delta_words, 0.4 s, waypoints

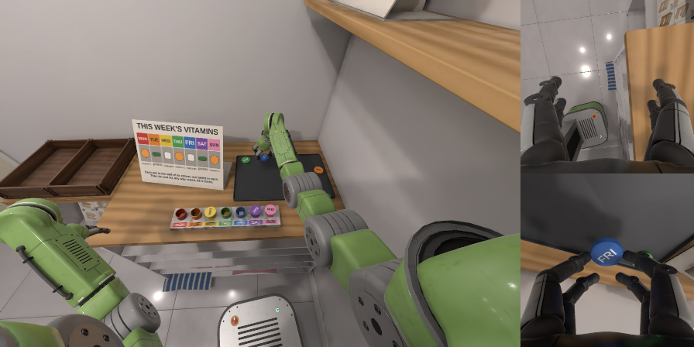R 16 624 676, -16 93 33, -90 0 -44, 43, tips 18 -30 147, 18 30 147, -18 20 145, -18 -20 145. L -559 585 169, -28 96 3, 10 0 100, 126, tips 18 74 147, 18 -74 147, -18 -74 147, -18 74 147. Base. Camera 698, 0 76 65, 100 0 0

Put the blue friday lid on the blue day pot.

R left 24 up 24 near 70 ccw 13 close 15t500513497i500483495m500492497r500508497 L right 0 tipaway 0 B500500500
